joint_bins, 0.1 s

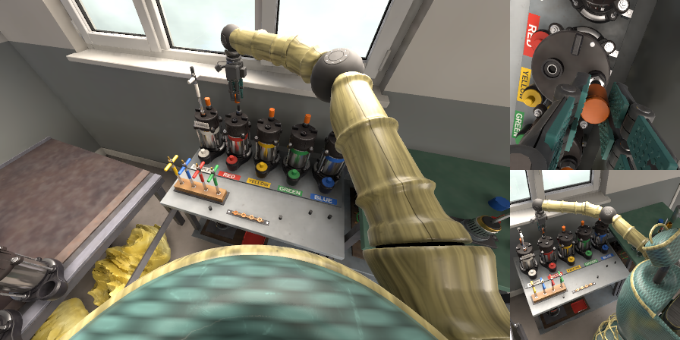R joints 103 -1 69 43 -65 -86 -34, 961 115 377, 0 0 -100, 97 -26 0, 22. Torso joints 660. Base. Camera 127 2 824, 64 2 -77, 3 -100 0

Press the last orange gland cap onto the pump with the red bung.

128 128 128 128 128 128 128 28 128 128 128 128
